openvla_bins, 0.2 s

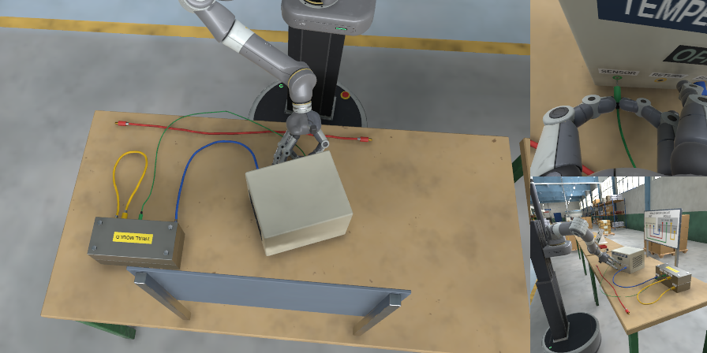R 139 -56 1652, 11 90 42, -97 20 -16, 4, tips 0 -16 158, 30 102 172, 0 11 161, -30 102 173. Base. Camera 2408, -3 -40 -91

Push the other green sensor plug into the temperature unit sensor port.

128 128 128 128 128 129 0 128 128 128 128 130 127 128 128 128 128 130 126 128 128 128
